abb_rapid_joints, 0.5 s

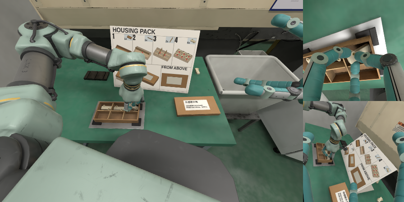R joints 42 42 2 136 -92 77 -112, 360 -115 347, 19 98 -7, 98 -20 -5, 142, tips 0 -82 147, 71 41 147, -71 41 147. L joints 96 44 -101 136 -132 114 -8, 357 217 51, 4 20 -98, 46 -87 -16, 12, tips 0 11 142, 15 -5 145, -15 -5 145. Torso joints 327. Base. Head 19 53. Camera 95 23 502, 56 20 -81, 33 -94 0
T_ROB_R: MoveAbsJ [42.1,41.5,2.0,136.5,-92.2,77.2,-112.1], vmax, fine, tool0;
T_ROB_R: g_MoveTo 142.1;
T_ROB_R: Set_thumb [0.0,-81.8,146.7];
T_ROB_R: Set_index [70.7,40.8,146.7];
T_ROB_R: Set_middle [-70.7,40.8,146.7];
T_ROB_L: MoveAbsJ [95.7,43.7,-101.1,136.0,-132.1,114.3,-8.1], vmax, fine, tool0;
T_ROB_L: g_MoveTo 12.1;
T_ROB_L: Set_thumb [0.0,10.6,142.3];
T_ROB_L: Set_index [15.3,-4.6,145.3];
T_ROB_L: Set_middle [-14.8,-4.6,145.0];
Set_torso [326.9];
Set_base [0.0,0.0,0.0];
Set_head [19.2,53.5];

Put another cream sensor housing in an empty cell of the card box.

T_ROB_R: MoveAbsJ [42.1,41.5,2.1,136.5,-92.1,77.2,-112.1], vmax, fine, tool0;
T_ROB_L: MoveAbsJ [95.8,41.2,-102.5,134.6,-132.3,115.8,-8.1], vmax, fine, tool0;
T_ROB_L: g_MoveTo 16.3;
T_ROB_L: Set_thumb [0.0,12.6,142.3];
T_ROB_L: Set_index [17.3,-5.6,145.3];
T_ROB_L: Set_middle [-16.8,-5.6,145.0];
